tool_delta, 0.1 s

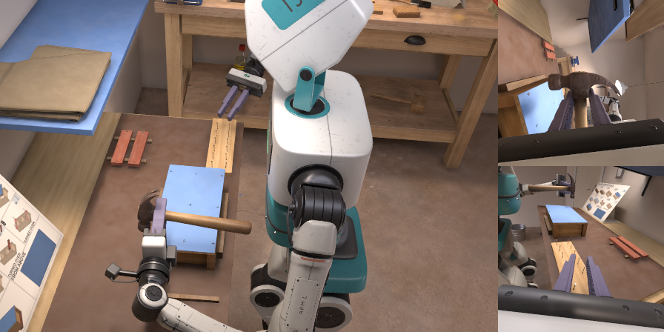R -10 1034 1411, -44 34 -83, -88 0 47, 24. L -148 938 893, -3 0 100, 0 -100 0, 30. Base. Camera 1974, 4 66 75, 100 -6 0

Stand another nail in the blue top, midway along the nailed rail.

R469492475493501503500 L500501501500500500470 B500500500
